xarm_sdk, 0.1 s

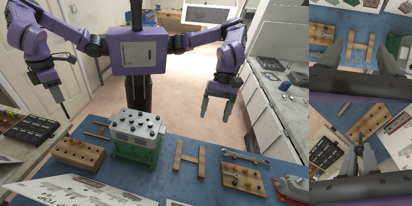R 467 -322 362, 0 -1 -100, 83 56 0, 16. L 608 234 339, 42 -18 -89, -41 -91 0, 68. Base. Camera 928 -45 701, -75 14 -65, 15 99 3
right.set_servo_cartesian([467.4, -322.1, 362.0, -180.0, 0.5, 123.9])
right.set_gripper_position(146)
left.set_servo_cartesian([608.0, 233.7, 339.1, -179.8, -27.0, -24.5])
left.set_gripper_position(614)
base.move(0.0, 0.0, 0.0)

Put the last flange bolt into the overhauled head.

right.set_servo_cartesian([451.1, -262.1, 361.9, -180.3, 0.1, 134.9])
right.set_gripper_position(3)
left.set_servo_cartesian([607.7, 233.8, 339.1, -179.8, -27.1, -24.5])
